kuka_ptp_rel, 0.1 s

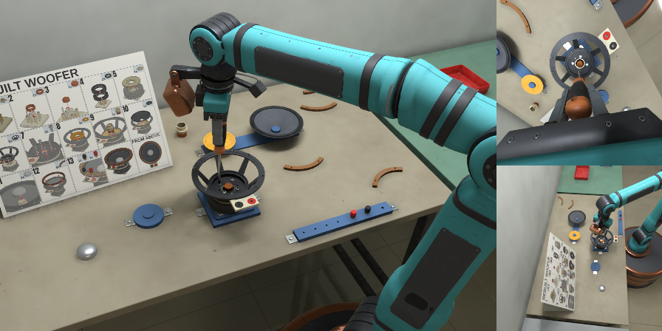R joints -39 -14 109 0 84 -32, 416 286 215, 1 0 -100, -95 32 -1, 33. Camera -450 467 901, 72 -21 -66, -25 -97 3

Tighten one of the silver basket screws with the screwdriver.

PTP_REL {A1 0.07, A2 0.16, A3 -0.13, A4 0.09, A5 0.20, A6 11.77}
GRIP(23.2)
